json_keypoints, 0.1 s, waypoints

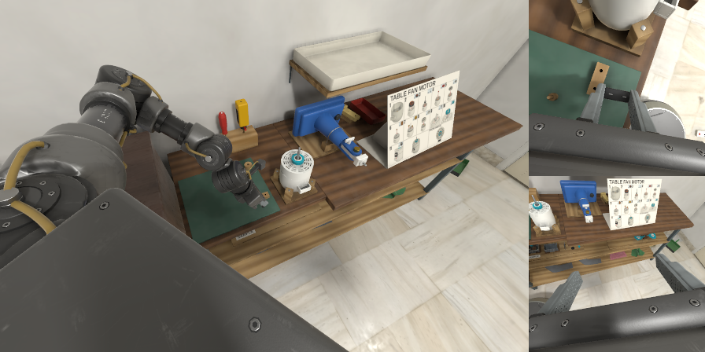R 450 -378 440, 72 42 -56, 66 -66 36, 110. L 450 272 69, 41 -20 -89, -43 -90 0, 35. Base. Head 33 52. Camera 114 42 712, 52 33 -79, 54 -84 0
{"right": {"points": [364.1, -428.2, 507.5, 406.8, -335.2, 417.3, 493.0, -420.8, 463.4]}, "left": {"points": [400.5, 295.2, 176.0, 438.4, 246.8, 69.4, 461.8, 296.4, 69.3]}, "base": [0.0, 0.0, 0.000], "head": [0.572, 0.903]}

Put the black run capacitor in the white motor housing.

{"right": {"points": [364.1, -428.9, 507.5, 406.9, -335.9, 417.3, 493.1, -421.5, 463.4]}, "left": {"points": [417.6, 251.9, 204.0, 469.4, 233.3, 96.9, 472.5, 253.6, 96.8]}, "base": [0.1, 0.0, 0.000], "head": [0.559, 0.901]}
